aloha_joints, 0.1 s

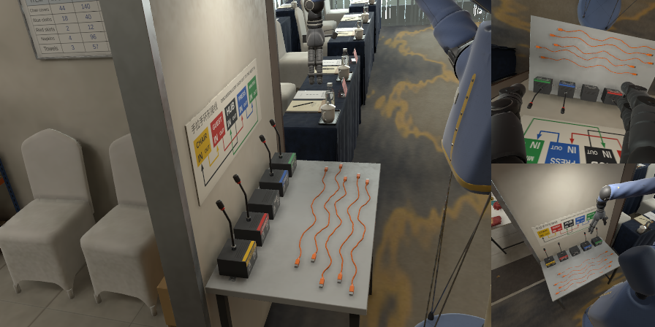R joints -30 137 48 118 -75 37 65, 627 -299 565, 0 0 -100, 0 100 0, 152, tips 0 -92 177, 15 90 178, -15 90 178. Torso joints 828. Base. Camera 531 1491 1085, 21 -87 -45, -98 -18 -10
[-0.521, 2.393, 0.836, 2.068, -1.305, 0.651, 1.127, 1.00, 0.000, -0.092, 0.177, 0.015, 0.090, 0.178, -0.015, 0.090, 0.178, 0.828, 0.000, 0.000, 0.000]

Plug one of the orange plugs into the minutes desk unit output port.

[-0.465, 2.376, 0.755, 2.076, -1.272, 0.653, 1.154, 0.92, 0.000, -0.080, 0.177, 0.015, 0.078, 0.178, -0.015, 0.078, 0.178, 0.827, 0.000, 0.000, -0.001]
